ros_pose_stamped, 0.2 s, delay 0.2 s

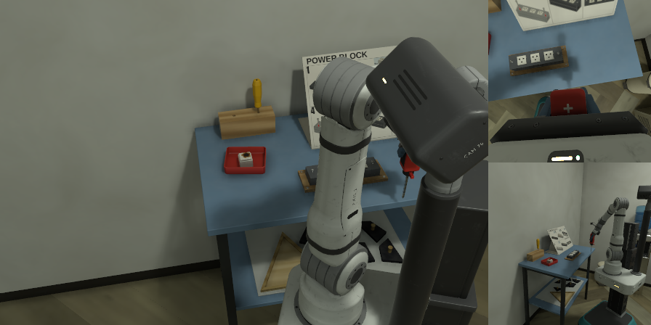R -96 -371 196, 13 -41 -90, -95 -31 0, 42. Base. Camera 37 671 958, 23 -75 -62, -97 -25 -6
pose: {position: {x: -0.0960, y: -0.3710, z: 0.1959}, orientation: {x: 0.790, y: -0.571, z: 0.179, w: 0.132}}
gripper: {position: 0.0419}
base: {forward: 0.0000, left: 0.0000, turn_left: 0.000}

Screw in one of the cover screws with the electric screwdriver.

pose: {position: {x: -0.0457, y: -0.4515, z: 0.2252}, orientation: {x: 0.772, y: -0.596, z: 0.172, w: 0.135}}
gripper: {position: 0.0319}
base: {forward: -0.0001, left: 0.0000, turn_left: 0.001}
